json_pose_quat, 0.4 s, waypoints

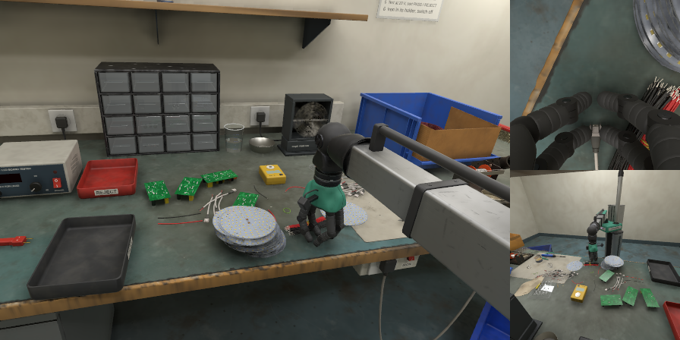R 568 581 15, 1 0 -100, 24 97 0, 4, tips 18 -10 147, 18 10 147, -18 12 147, -18 -11 147. Camera -85 409 496, 79 43 -43, 50 -86 5
{"arm": {"position": [0.568, 0.581, 0.015], "rotation": [0.003, 0.123, 0.992, 0.000], "gripper": 0.004, "thumb": [0.018, -0.010, 0.147], "index": [0.018, 0.010, 0.147], "middle": [-0.018, 0.012, 0.147], "ring": [-0.018, -0.011, 0.147]}}

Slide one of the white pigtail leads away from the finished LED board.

{"arm": {"position": [0.557, 0.583, 0.015], "rotation": [0.003, 0.116, 0.993, 0.000], "thumb": [0.018, -0.010, 0.146], "index": [0.018, 0.011, 0.147], "middle": [-0.018, 0.007, 0.146], "ring": [-0.018, -0.006, 0.146]}}
